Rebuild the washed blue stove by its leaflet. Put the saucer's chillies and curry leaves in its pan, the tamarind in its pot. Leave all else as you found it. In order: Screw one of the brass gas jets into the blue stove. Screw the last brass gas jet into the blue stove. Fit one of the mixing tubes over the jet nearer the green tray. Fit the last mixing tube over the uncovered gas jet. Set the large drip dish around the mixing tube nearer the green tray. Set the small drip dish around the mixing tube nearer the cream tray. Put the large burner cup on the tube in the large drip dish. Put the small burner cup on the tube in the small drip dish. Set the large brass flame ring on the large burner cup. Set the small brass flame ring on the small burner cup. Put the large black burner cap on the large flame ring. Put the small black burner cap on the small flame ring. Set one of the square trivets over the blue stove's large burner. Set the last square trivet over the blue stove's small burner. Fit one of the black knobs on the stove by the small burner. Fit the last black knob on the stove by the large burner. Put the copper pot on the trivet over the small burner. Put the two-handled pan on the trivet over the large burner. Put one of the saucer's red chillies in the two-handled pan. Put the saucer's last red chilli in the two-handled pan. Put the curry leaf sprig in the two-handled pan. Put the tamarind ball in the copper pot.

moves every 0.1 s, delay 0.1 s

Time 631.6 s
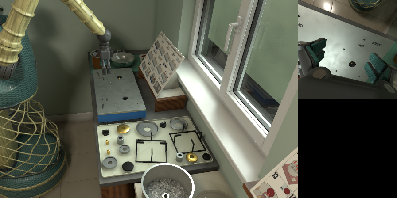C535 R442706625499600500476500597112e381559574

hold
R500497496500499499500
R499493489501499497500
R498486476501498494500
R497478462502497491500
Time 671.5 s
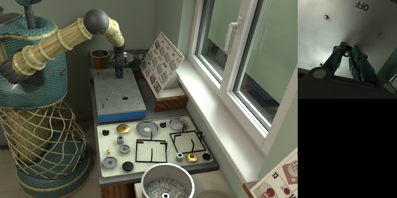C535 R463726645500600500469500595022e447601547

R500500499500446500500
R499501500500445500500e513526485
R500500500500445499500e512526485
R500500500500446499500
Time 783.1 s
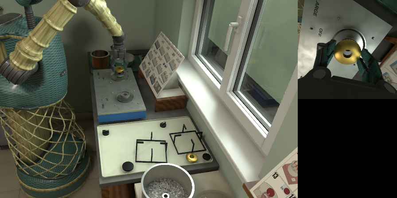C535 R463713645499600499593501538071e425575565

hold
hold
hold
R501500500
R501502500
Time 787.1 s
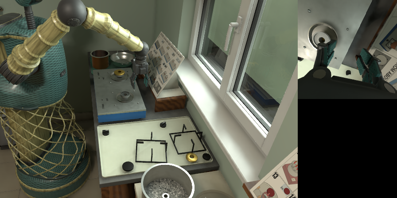C535 R500709587500600501595500532071e427584519

R534505446499502499500e504517473
R534505447499502499500
R534504447500502499500
R534505448e505520478
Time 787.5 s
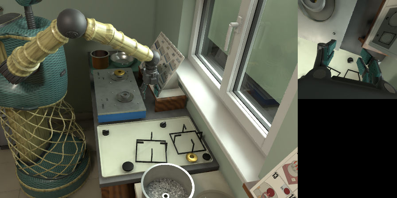C535 R515711563500600500596500530071e429592507

R534505447499502499500e506523479
R534505447499502500500
R534504447
R535504447499502499500e509524486
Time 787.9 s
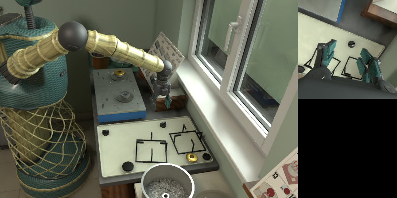C535 R530713541499600501596500527071e432601498

R534505447e510526487
R534505447500502499500e511528489
R535505448e513530493
R535505448499502499500e515532496
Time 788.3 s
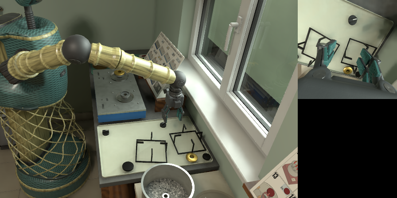C535 R545715517499600501597500525071e436613492

R534505447499502499500
R533507448
R531516453499501499500
R527526460499502499500
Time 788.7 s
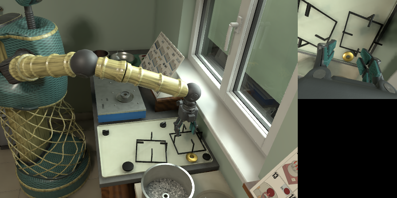C535 R561718492500600501597500523070e446633492

R520535473
R512538484
R506532494
R503522499e504517500
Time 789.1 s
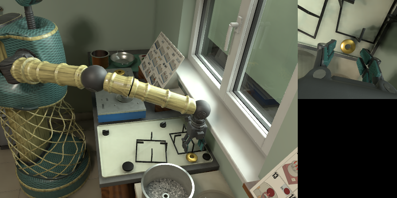C535 R567732481500600501598500521071e451647495

R501510501
hold
hold
hold
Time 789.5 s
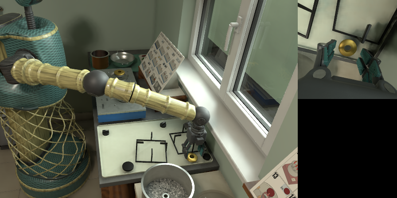C535 R568738480500600500598500521071e452651495

hold
R500508501
R500516502
R500519502
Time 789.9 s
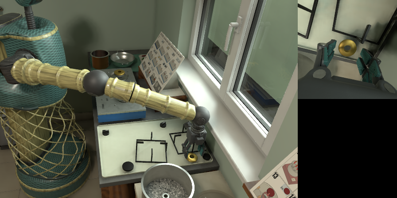C535 R568738480500600500598499521070e452652495

R500516501
R499510500
hold
hold
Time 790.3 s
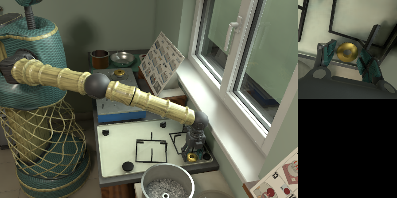C535 R568746481500600500598500521071e453655496

R500499500500500500479
hold
hold
hold
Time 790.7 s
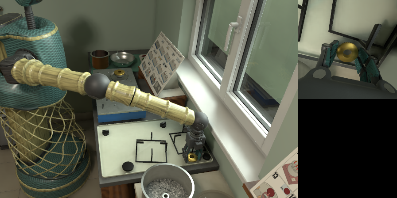C535 R568745481500600500598500521057e453655496

hold
hold
R500491501500500500504
R499481501
R497463500
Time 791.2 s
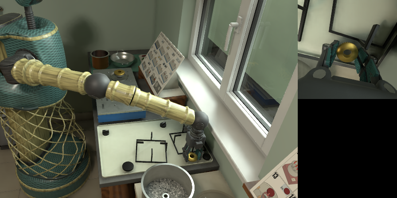C535 R568743481500600500598500521057e453655496

R493449501e489466492
R484441501e481454485
R474443502e472448479
R461453501e463446472
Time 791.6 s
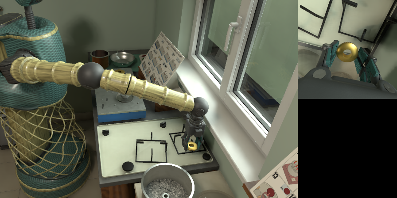C535 R563723481501600500598499521057e448640492

R450464503e456446469
R443476508e453451470
R441483517e454457475
R445489528e460463483
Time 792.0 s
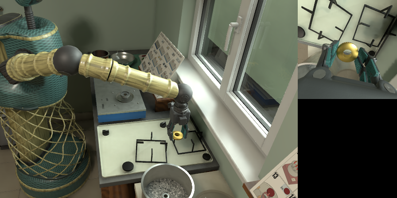C535 R542710483501600500598499521057e430617479

R450491538e467466492
R455494546e475470499
R460495551e481474505
R464496554e487476510
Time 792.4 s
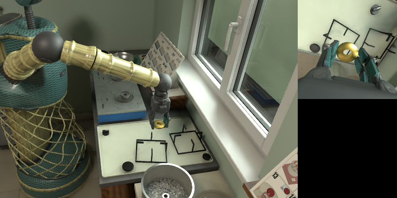C535 R521706500501600500598499521057e415602475

R467497556e491478514
R469498557e495479517
R470498557e497480519
R470498558e499480521
